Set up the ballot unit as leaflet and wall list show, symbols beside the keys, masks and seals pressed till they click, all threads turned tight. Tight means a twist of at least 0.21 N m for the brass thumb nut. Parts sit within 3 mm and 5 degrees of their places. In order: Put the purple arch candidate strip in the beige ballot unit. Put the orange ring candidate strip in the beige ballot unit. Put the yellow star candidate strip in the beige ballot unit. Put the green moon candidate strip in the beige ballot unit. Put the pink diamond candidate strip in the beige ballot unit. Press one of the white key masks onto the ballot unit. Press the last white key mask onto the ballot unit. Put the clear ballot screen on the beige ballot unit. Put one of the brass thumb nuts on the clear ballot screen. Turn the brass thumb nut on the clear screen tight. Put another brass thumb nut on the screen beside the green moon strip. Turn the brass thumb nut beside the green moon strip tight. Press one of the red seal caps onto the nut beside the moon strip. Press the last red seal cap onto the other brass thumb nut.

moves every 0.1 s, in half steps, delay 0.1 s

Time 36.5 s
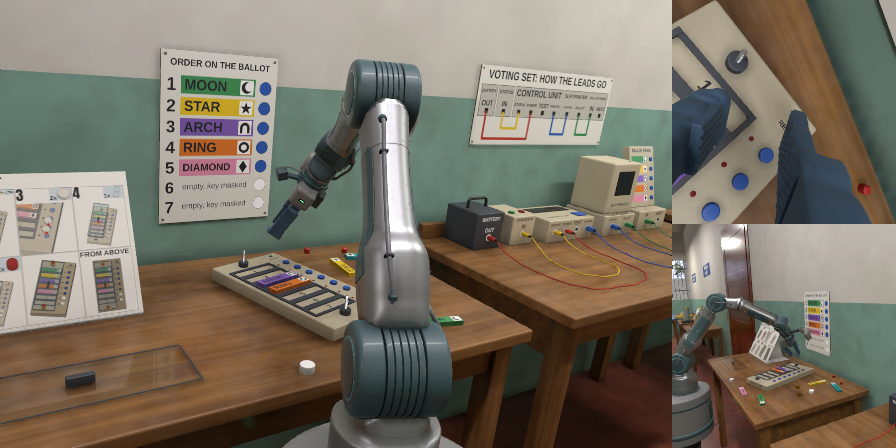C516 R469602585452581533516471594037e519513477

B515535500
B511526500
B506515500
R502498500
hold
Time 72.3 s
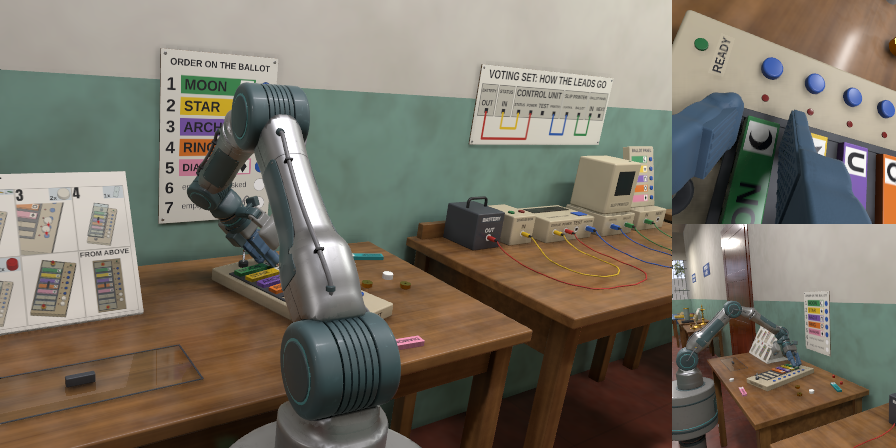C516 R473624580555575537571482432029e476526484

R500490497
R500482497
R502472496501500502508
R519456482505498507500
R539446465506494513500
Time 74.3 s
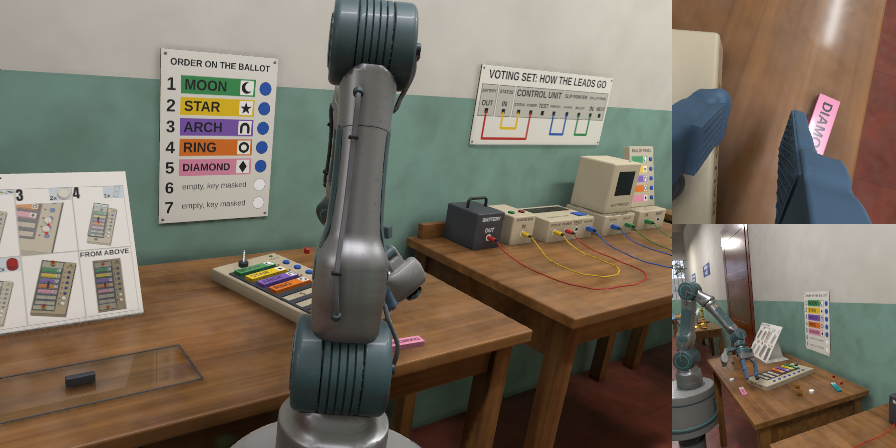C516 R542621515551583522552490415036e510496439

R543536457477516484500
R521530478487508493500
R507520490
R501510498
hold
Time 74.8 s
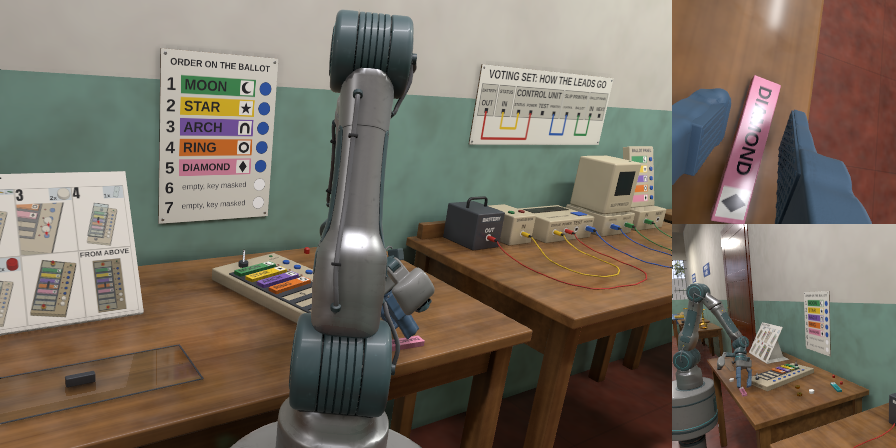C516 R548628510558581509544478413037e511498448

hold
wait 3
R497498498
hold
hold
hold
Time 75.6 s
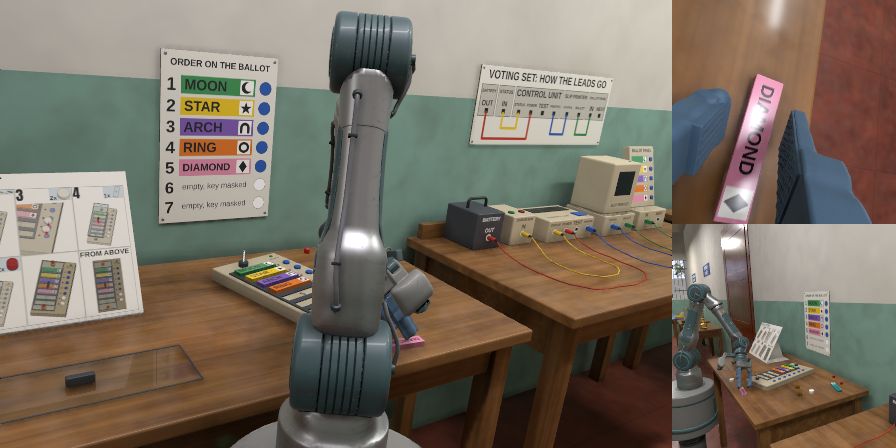C516 R548628510558581508544477413037e510498449

R501504498500500500494
R501510498
R498516499
R498518499
R500514497
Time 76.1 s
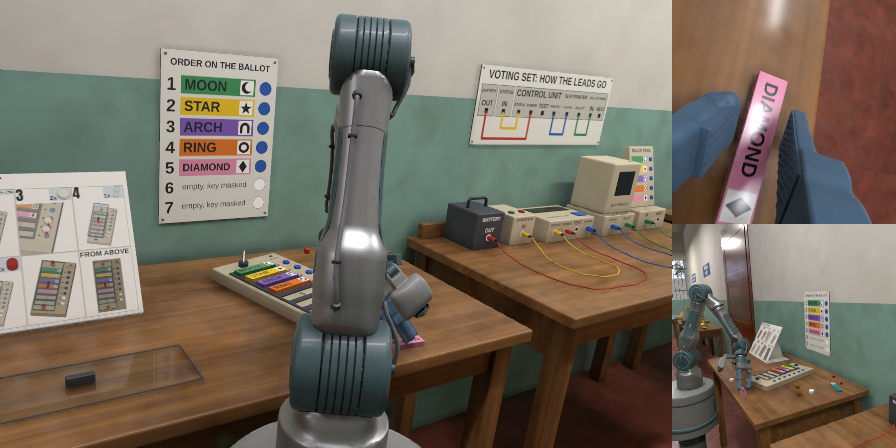C516 R548631510558581508544477413031e510499451

R500508497
R500502497
hold
hold
R500498497500500500469
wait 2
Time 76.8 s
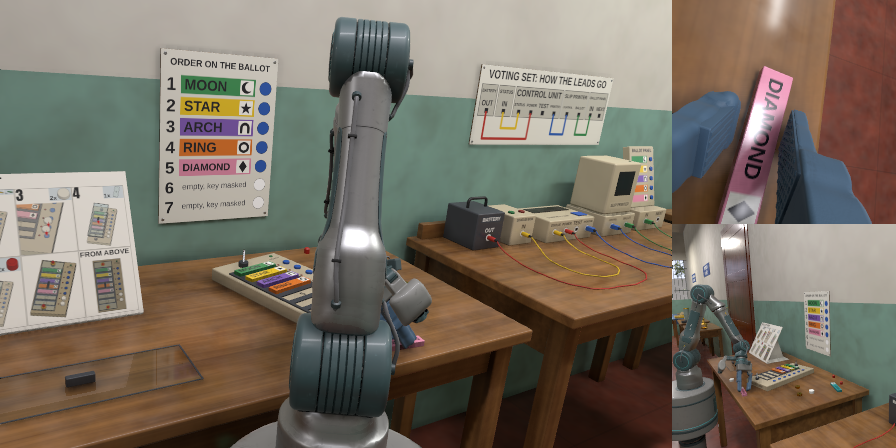C516 R548633510558581508544477413031e510500454

hold
hold
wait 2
R498492499
R498482499
R500470497
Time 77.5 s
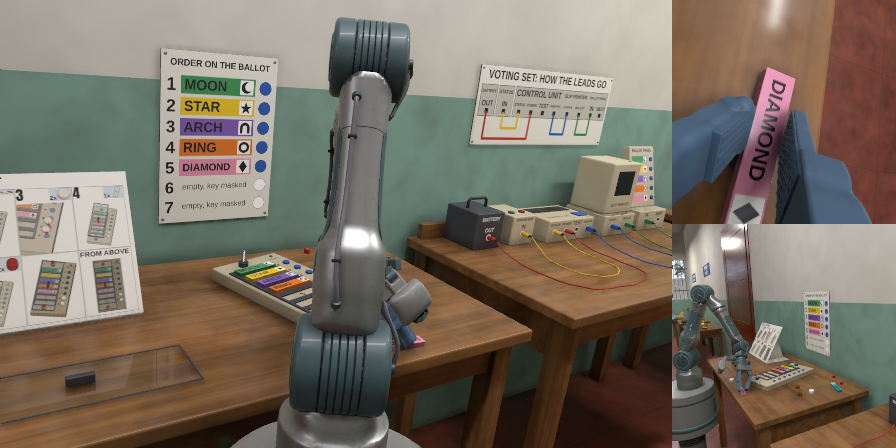C516 R548632510558581508544477413021e510500453

R500462497
R501464498
R500474500
R501486498
R500492497
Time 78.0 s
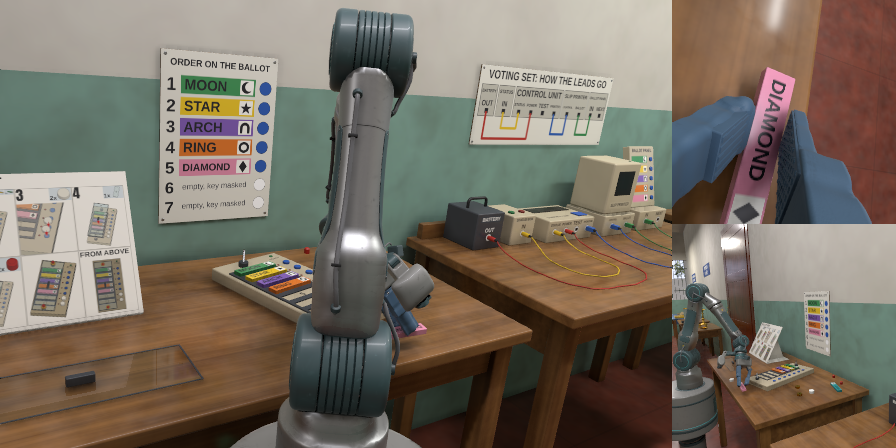C516 R548625510558581508544477413021e510498447

R500496497
hold
hold
R500492497
R500484497503502500500
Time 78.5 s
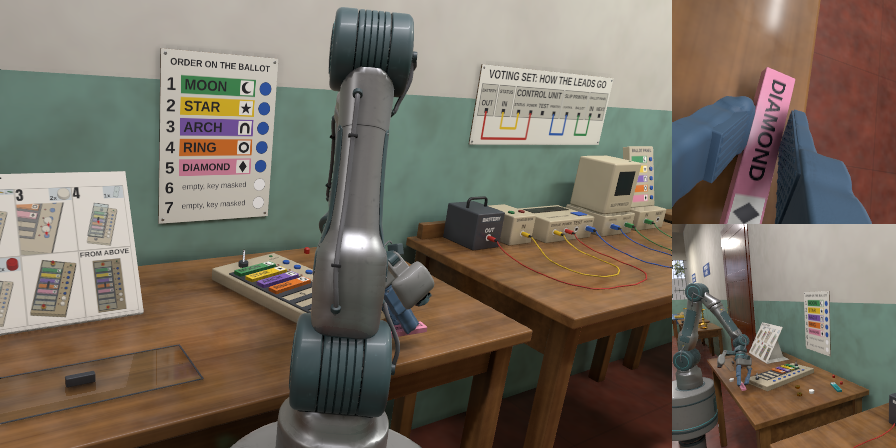C516 R548625510558581508544477413021e510497446

R498472499514514505500
R498466499523528509500
R498466499524530511500
R499474497517522506500
R498484499509510504500
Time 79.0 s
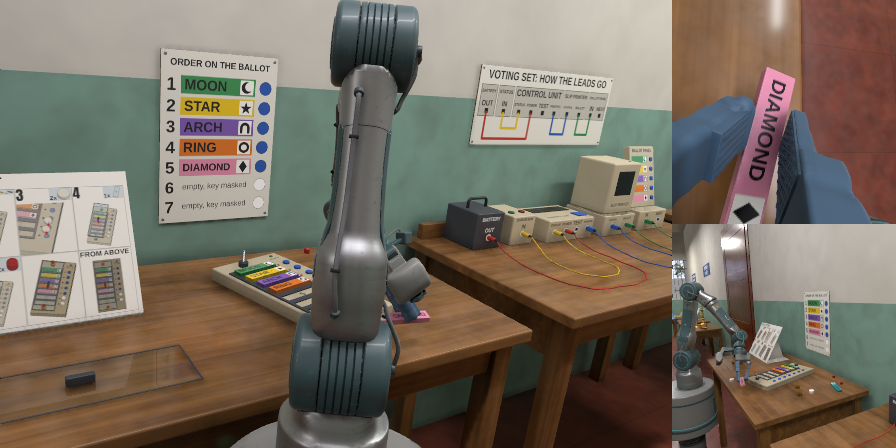C516 R548618510555583510530492405021e511496439

hold
hold
hold
B500498500
B501491500
B502480500
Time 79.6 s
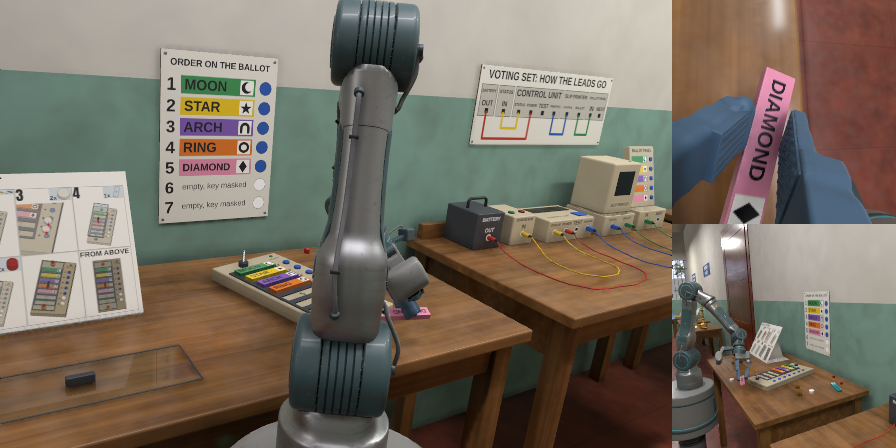C516 R548617510554583511528494404021e511495437

B503469500
B504458500
B505449501
B506441501
R503498499 B506436500
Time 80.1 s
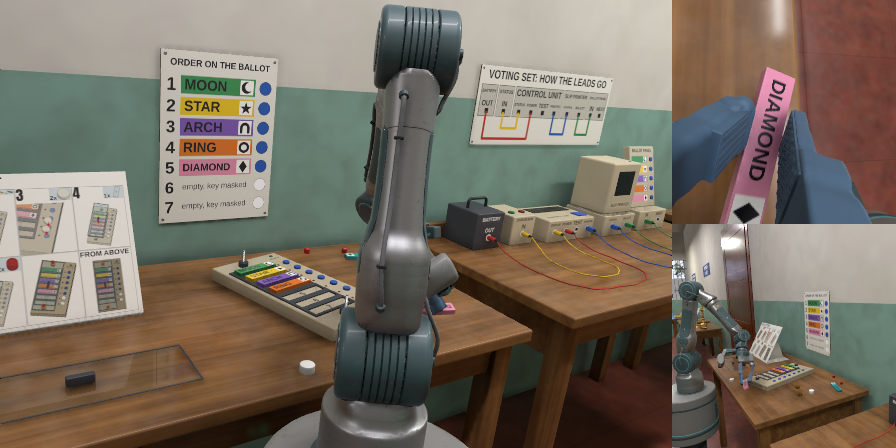C516 R567617522554583511528494404021e531495449

B506431500
B506428500
B507427500
B507428500
B507431501
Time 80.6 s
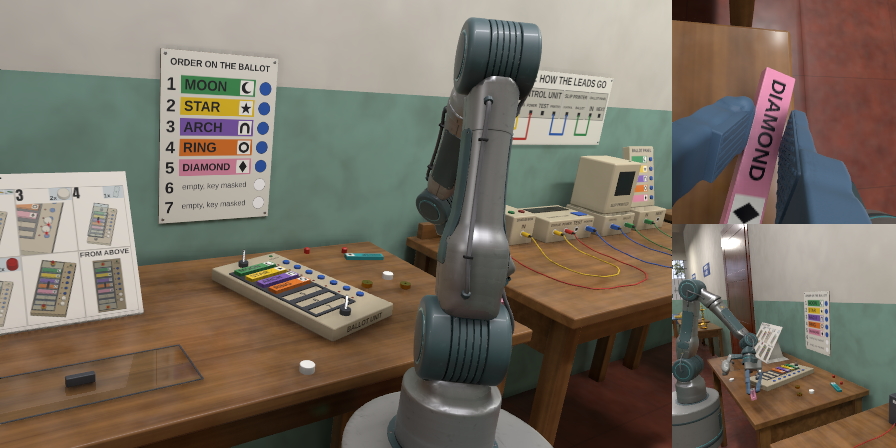C516 R595617538554583511528494404021e555495463

B506435501
B505441500
B505449500
B504458500
B503469500
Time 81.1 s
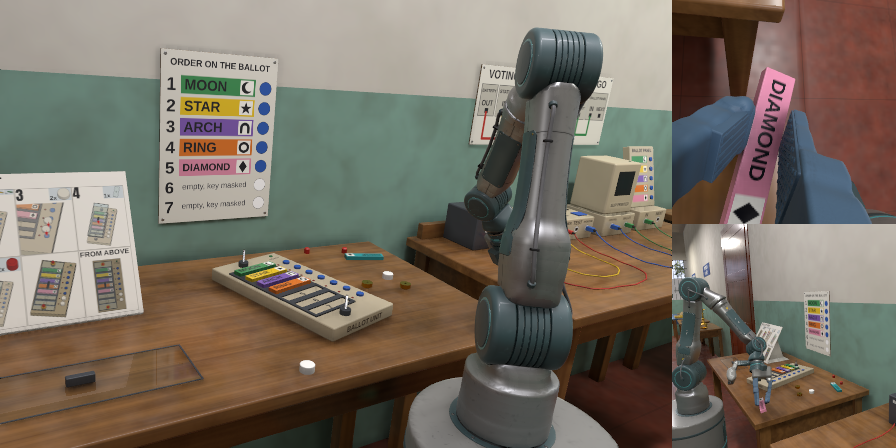C516 R621617553554583511528494404021e583495478

B502479500
hold
hold
hold
hold
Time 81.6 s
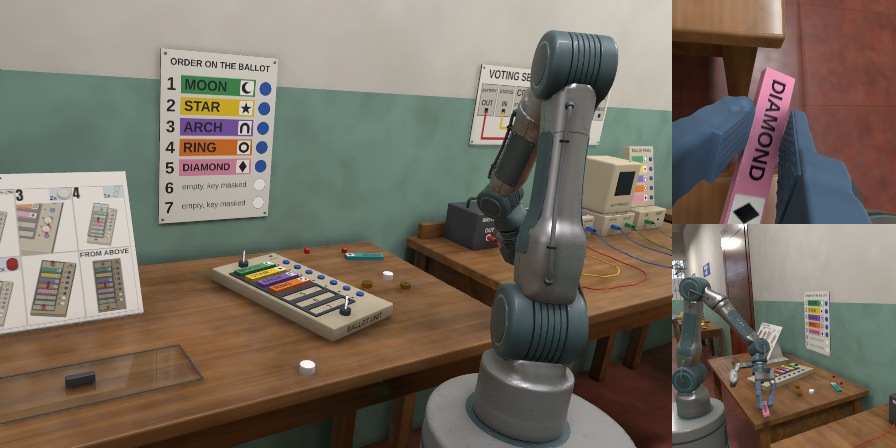C516 R627617556554583511528494404021e591495483

hold
hold
hold
R474496495502496501500
R445494494503496503500
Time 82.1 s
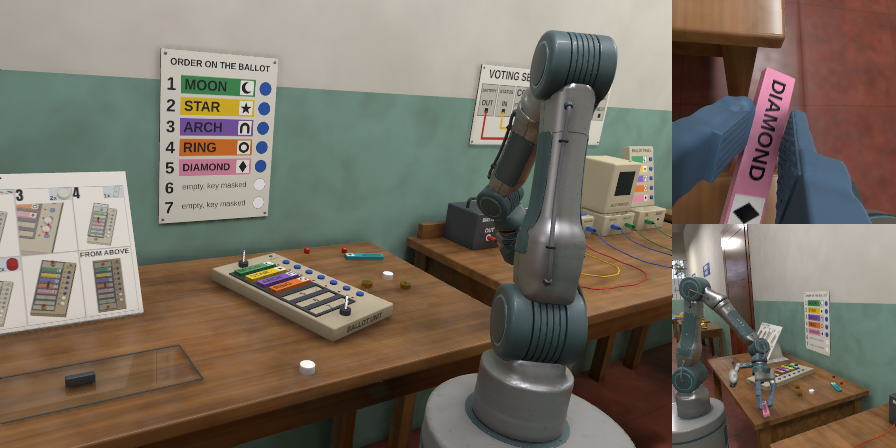C516 R627617556554583511528494404021e591495483

R407492493513506513500
R384492492519522524500
R375492491525542535500
R377494489526556540500
R380494489523564545500
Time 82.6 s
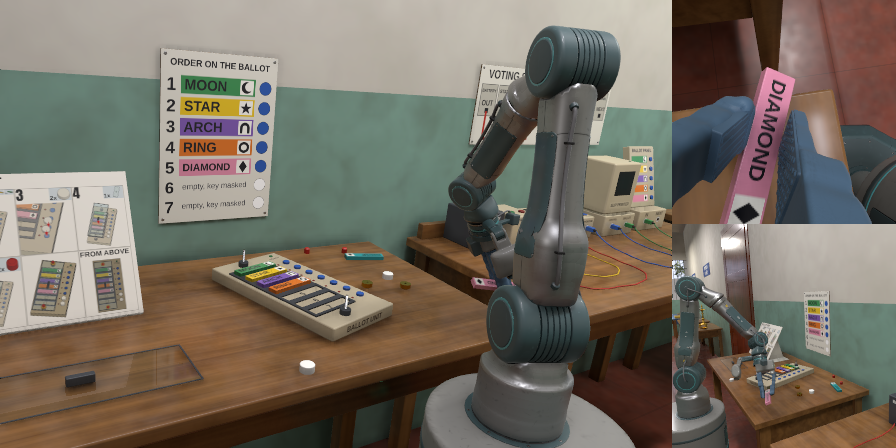C516 R599616555541590515504515401021e588494476

R380494489519568545500
R381494490513568545500
R381494491506570544500
R382492489502570545500
R384490490499572542500
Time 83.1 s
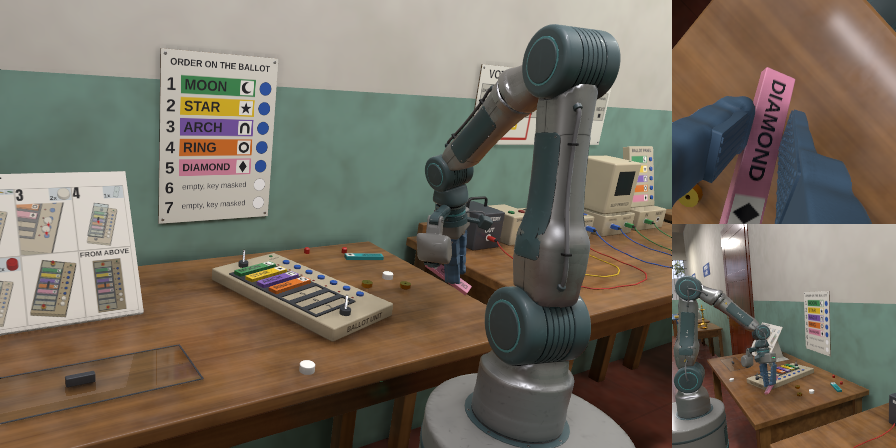C516 R572614553517598509447517417021e586494475

R383490490494572542500
R383492490488572539500
R384490490484570539500
R384490489479570537500
R383488490475570535500
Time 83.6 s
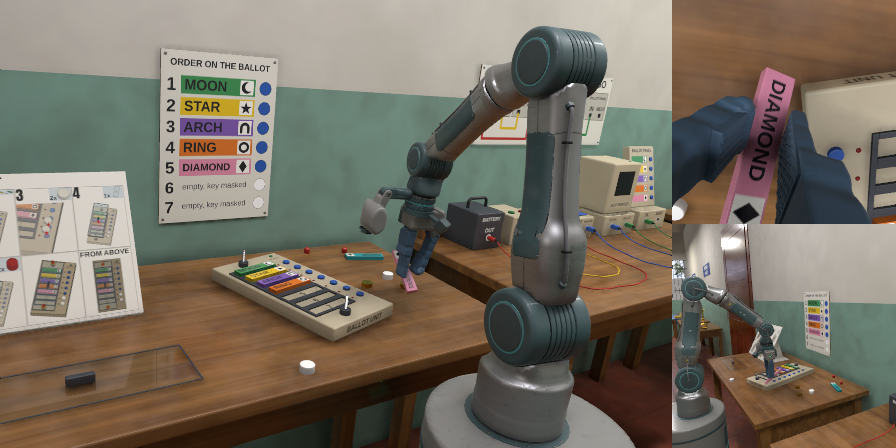C516 R540612550485599498406485469021e583495480

R386490488469570532500
R386492490464570530500
R386494490460568527500
R385494489457566526500
R387496490457562523500
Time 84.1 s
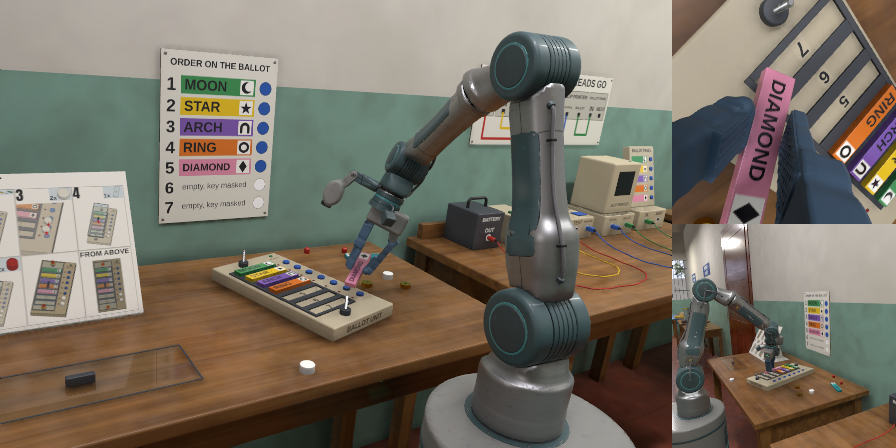C516 R515611548460591486411465528021e578497487

R383506490459550517500
R385516491465536514500
R412530492475518508500
R449536494487506505500
R480532498
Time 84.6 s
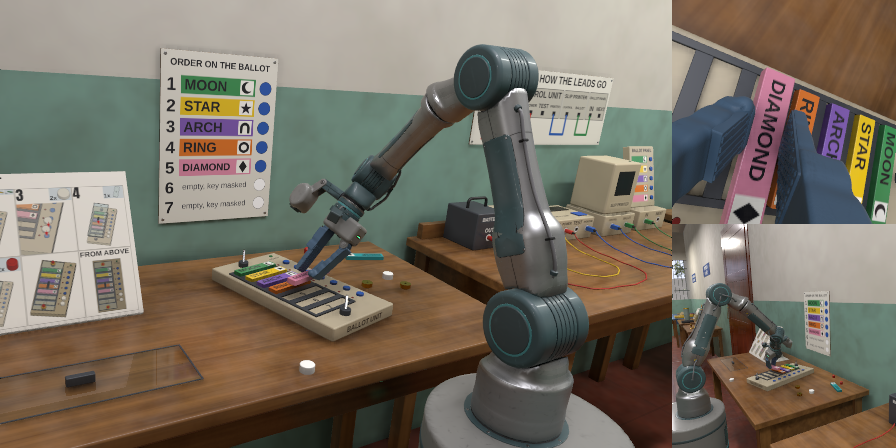C516 R489615546446581476429471564021e567503499

R496522498
R502510499
hold
hold
R502498499
hold
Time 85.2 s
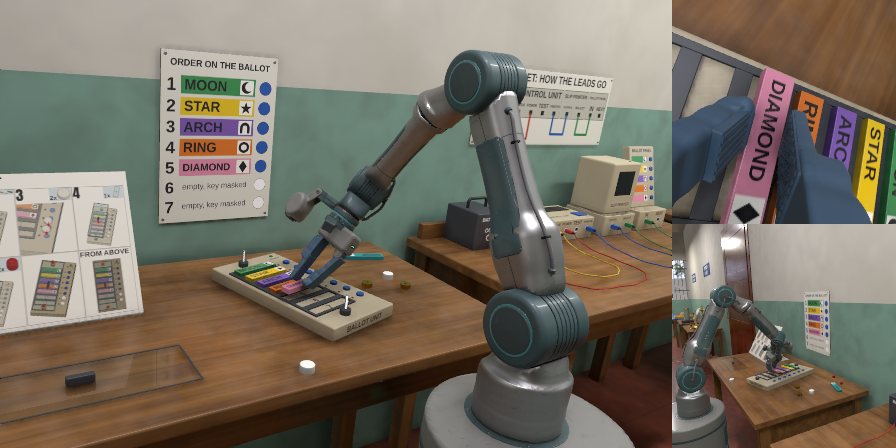C516 R488620545445580476429471564021e564505503

hold
hold
R504498500
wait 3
R502500499498500497500
R502504499498500492500
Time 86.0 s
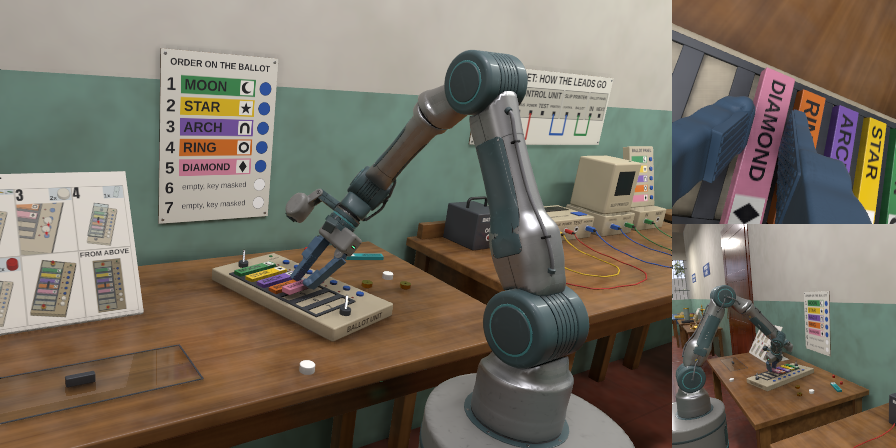C516 R488620545445580475429471564021e564505503

R502510499495500489500
R502512499494502487500
R502512499
R501508497
R499504496
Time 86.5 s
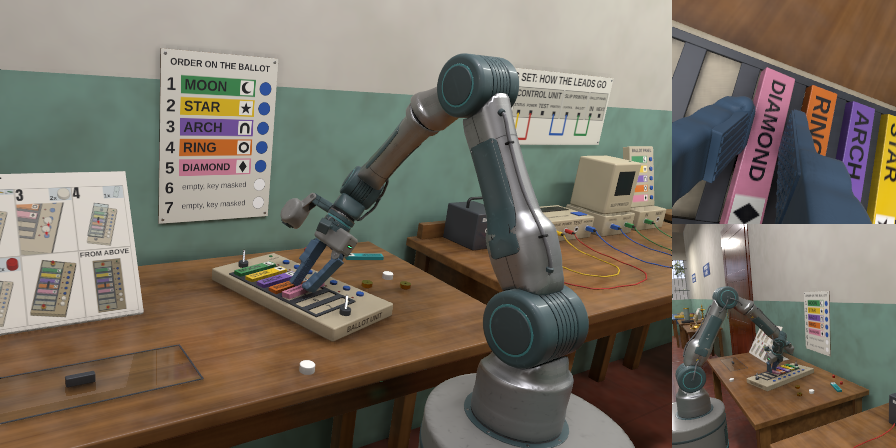C516 R488623545451583473427479566021e561507505

R498500497501500502500
R498500497503498508500
R502500499505500514500
R503502498505500511500
R503500498503500505500
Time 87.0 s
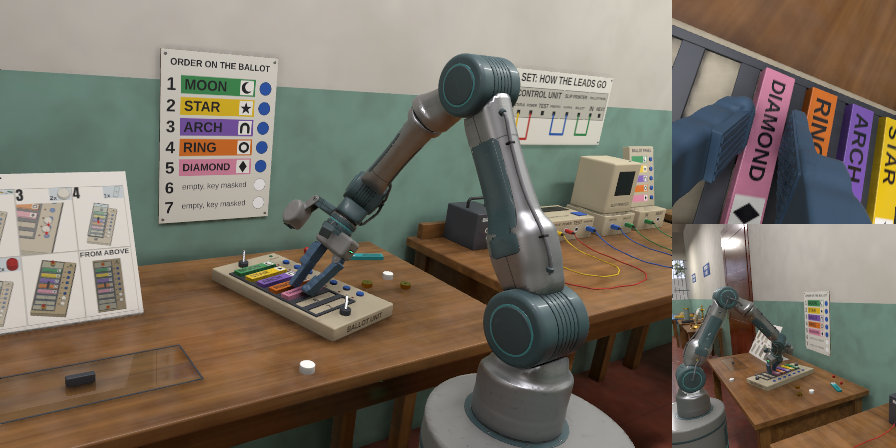C516 R488624545446580475429472565021e562506505

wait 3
R502498499
R502498499500500500510
R502498499500500500508
hold
hold
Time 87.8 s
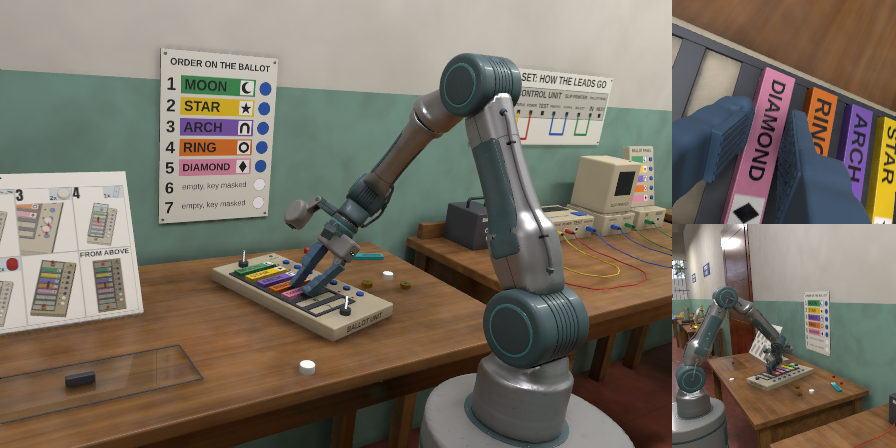C516 R488624545445580475429472565024e562506505

hold
R504498495
R504494495
R502484496
R501472494503500501512
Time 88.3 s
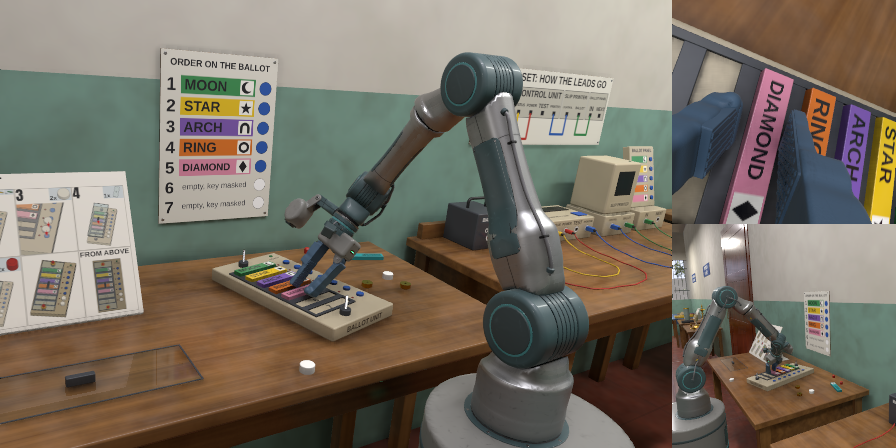C516 R488622545446580475429472565029e563506504

R502454477517502501500
R506446449533504501500
R508454413547504500500
R511476389549502497500
R513496370536494498500
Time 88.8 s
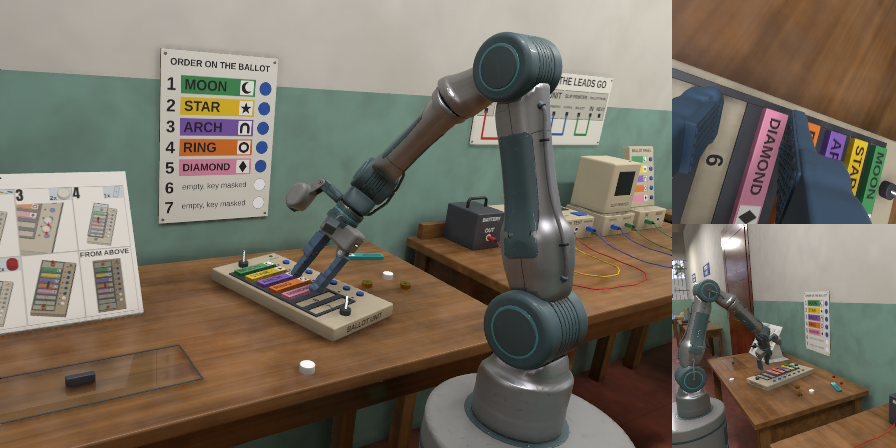C516 R489613530446584500430455556041e575496479

R514506361517486497500
R514514356495478496500
R513520352476474492500
R514528357453472484500
R515534368437472478500
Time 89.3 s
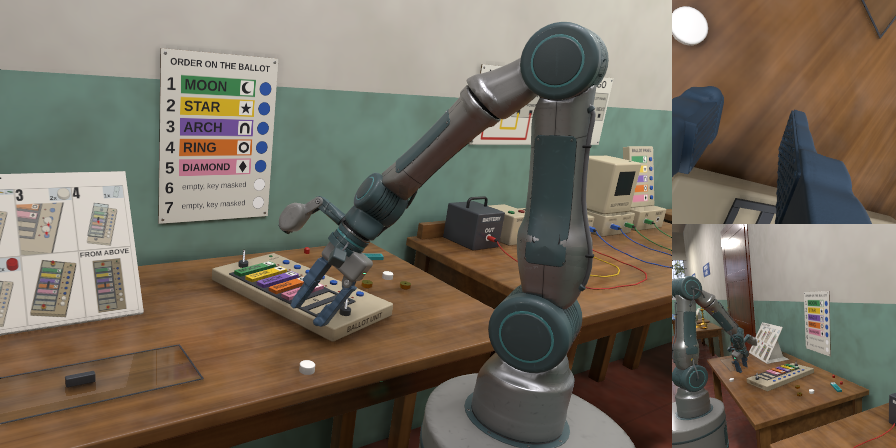C516 R492617498450586491421458545041e582494469

R511540401440476478500
R508544435457484482500
R505536468476492487500
R504524488
R504510499
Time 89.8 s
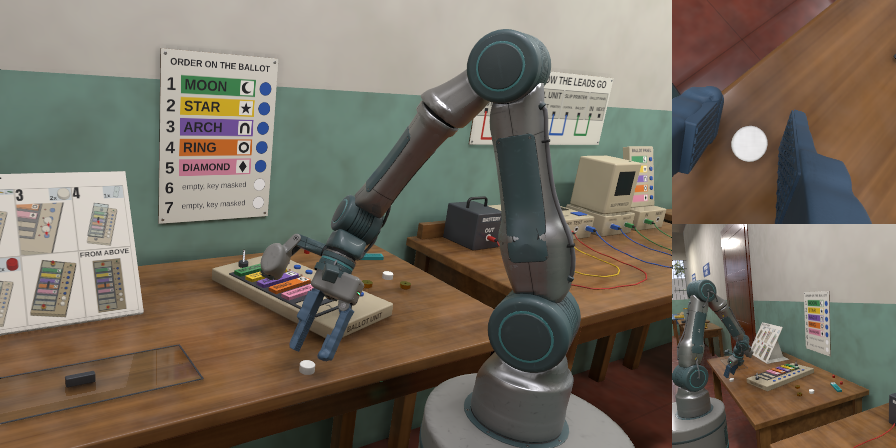C516 R494627479467583455411488543041e565498479

hold
hold
hold
R502506499498500501494
R502516499
R501524497
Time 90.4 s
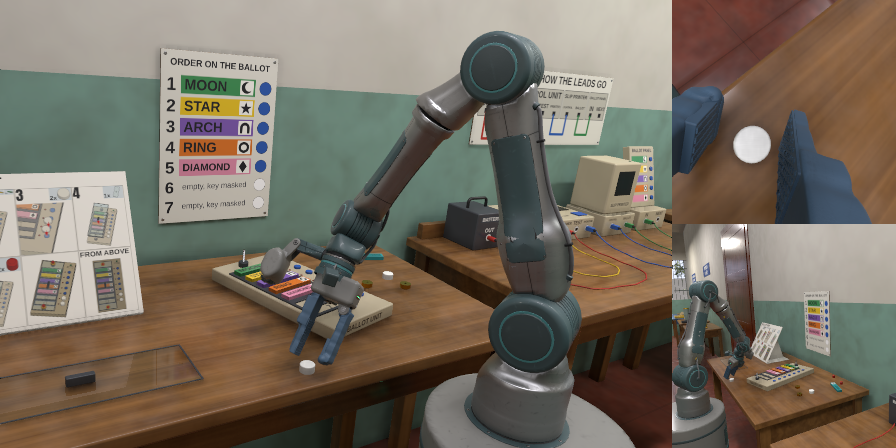C516 R494629479467582454411488544036e562499481

R499524498
R500518500
R502510499
R502504499
hold
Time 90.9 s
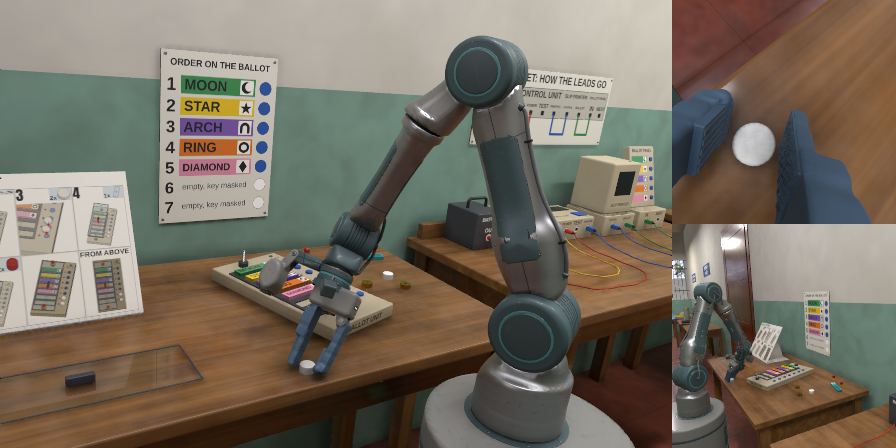C516 R494634479467582454411488543035e559500483

R502498499
hold
R502498499501500502465
hold
hold
hold
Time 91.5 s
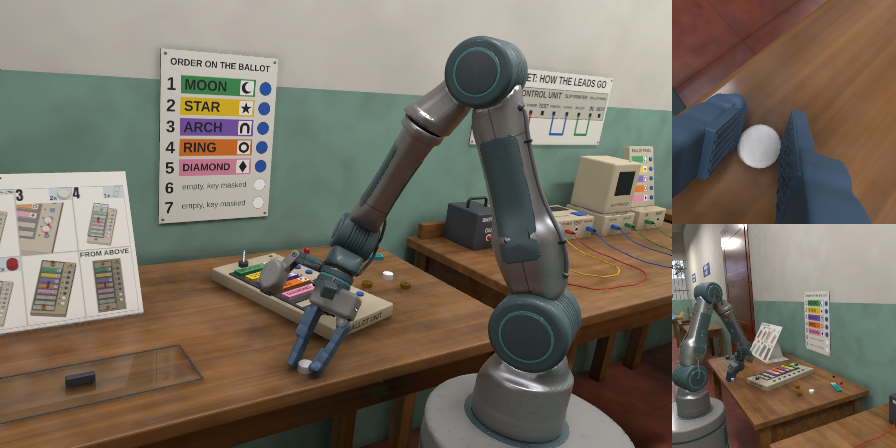C516 R494634479466582454411487543026e559500483

R504494499
R504486499
R502476499
R502466499
R502464499
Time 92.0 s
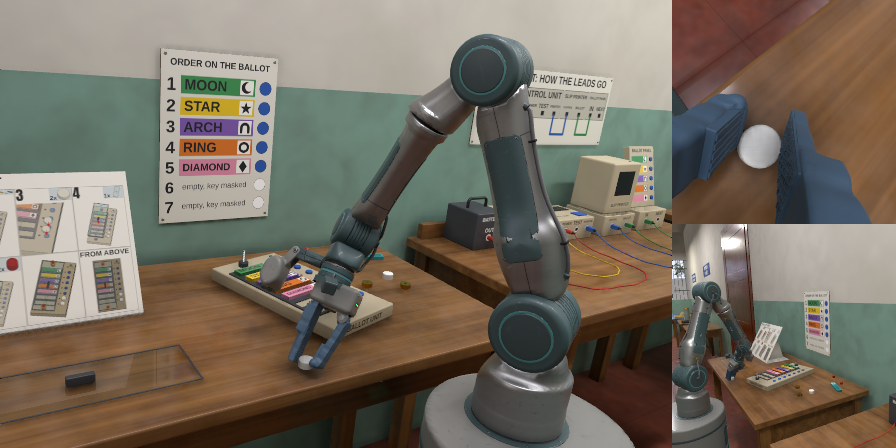C516 R494630479466582454411487544026e562499481

R502468499
R502478499
hold
R502496499
hold
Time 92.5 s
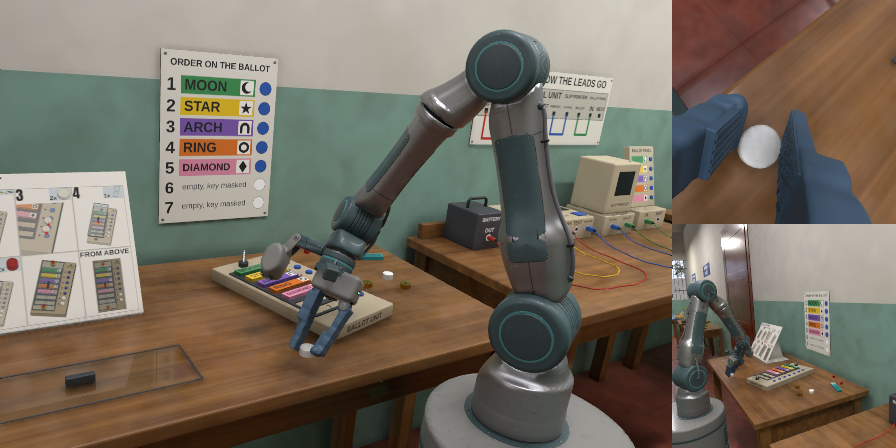C516 R494626479466582454411487543026e565498479

hold
R502488499
R505474507503502503500
R513458534505516507500
R523448566508532510500
R534452600506550509500
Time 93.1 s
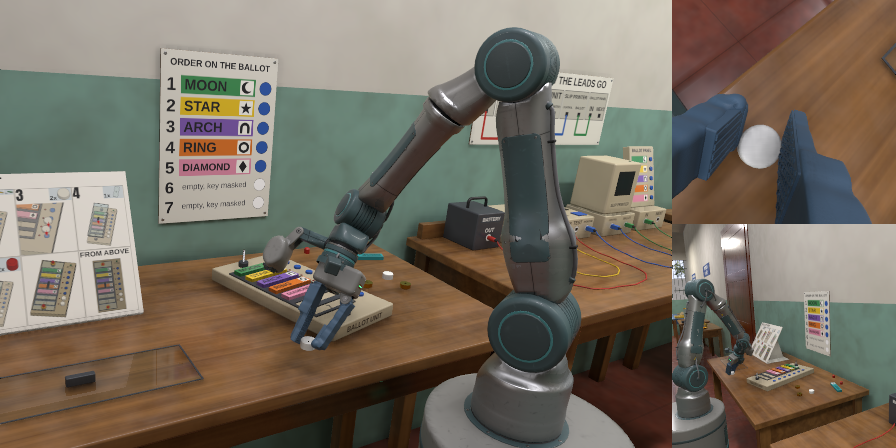C516 R494622482463582457413485546026e570496477

R541462620504562505500
R545474631503568501500
R546482635503568500500
R549486635500566500500
R550490635500564500500
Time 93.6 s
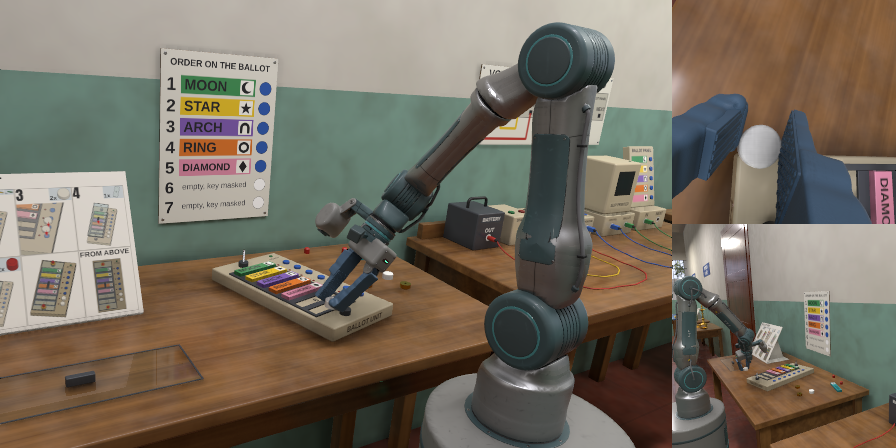C516 R504613511443581483447480583026e584494471

R551494636498562499500
R550500633498560499500
R548508629496554499500
R547520617494548498500
R534536583492532497500
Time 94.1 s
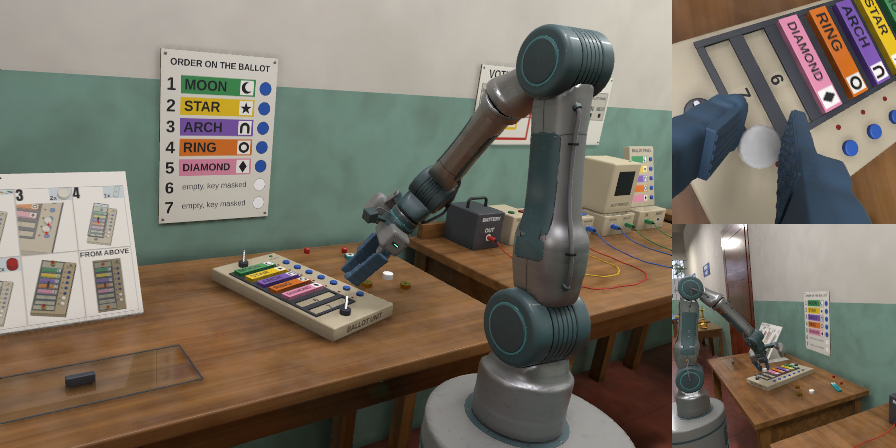C516 R516612545441580511495483598026e584494476

R520544544494518495500
R508538516
R502524502
R500512498
hold
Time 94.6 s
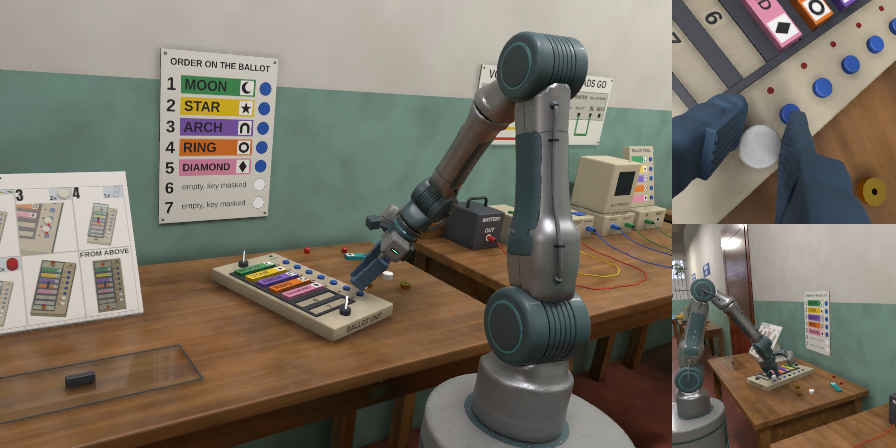C516 R521621556445582516510487599026e580497488

hold
hold
R500502498
R500506498
R500508498
R502510498
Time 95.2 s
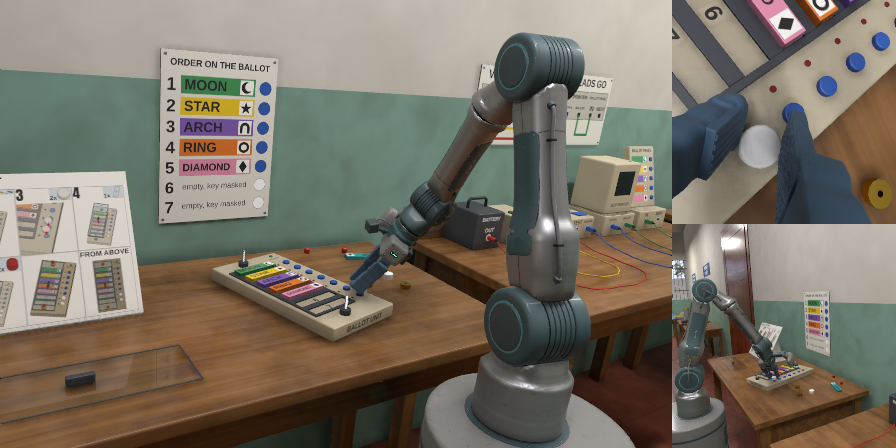C516 R521623556445582516510487599026e580497489

R502512498
R500512498
R500510498
R502510498
R502512498
